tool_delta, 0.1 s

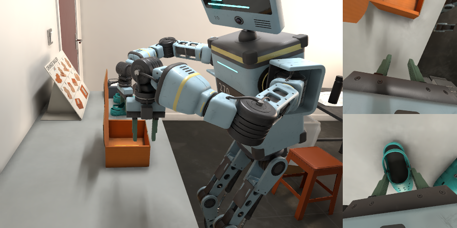R -204 557 1353, 1 100 1, -47 0 88, 59. L -50 396 739, 1 100 0, 99 0 17, 45. Base. Camera 594, 3 39 92, 100 -8 0

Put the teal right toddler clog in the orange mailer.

R500500486500500500494 B500500500
